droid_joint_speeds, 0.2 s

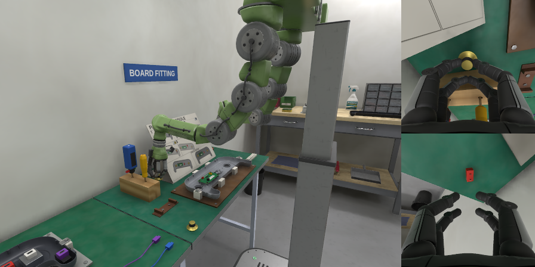R joints 26 17 -4 87 153 91 91, 567 -430 101, 38 -18 -91, 77 61 20, 29, tips 18 -23 147, 18 22 147, -18 22 147, -18 -22 147. L joints -1 7 20 69 139 109 130, 544 219 65, 10 11 -99, -96 27 -7, 15, tips 18 14 146, 18 -18 146, -18 -4 142, -18 5 142. Torso joints 795. Base. Camera -146 925 519, 51 -82 -25, -85 -52 -1

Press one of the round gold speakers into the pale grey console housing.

[0.00, 0.00, 0.00, 0.00, 0.00, 0.00, 0.00, 0.77, 0.000, 0.000, 0.000, 0.000, 0.000, 0.000, 0.000, 0.000, 0.000, 0.000, 0.000, 0.000, -0.15, -0.63, 0.38, 0.59, -0.48, 0.66, -0.17, 1.00, 0.000, 0.000, 0.000, 0.000, 0.000, 0.000, 0.000, 0.000, 0.000, 0.000, 0.000, 0.000, 0.000, 0.000, 0.000, 0.00]
